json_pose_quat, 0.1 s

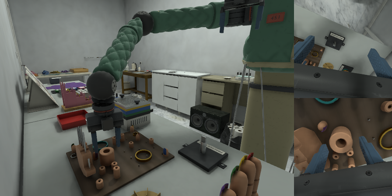R 905 -384 871, 0 0 -100, -93 37 0, 64. L 441 -134 1262, 0 0 -100, 0 100 0, 110. Base. Camera 1161 31 1167, -72 -64 -27, -66 75 -2
{"right": {"position": [0.905, -0.384, 0.871], "rotation": [0.000, 0.563, -0.826, 0.002], "gripper": 0.064}, "left": {"position": [0.441, -0.134, 1.262], "rotation": [0.001, 0.000, -1.000, -0.001], "gripper": 0.110}, "base": [0.000, 0.000, 0.000]}

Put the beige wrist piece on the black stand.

{"right": {"position": [0.908, -0.384, 0.857], "rotation": [0.000, 0.630, -0.777, 0.001]}, "left": {"rotation": [0.001, 0.000, -1.000, -0.002]}}
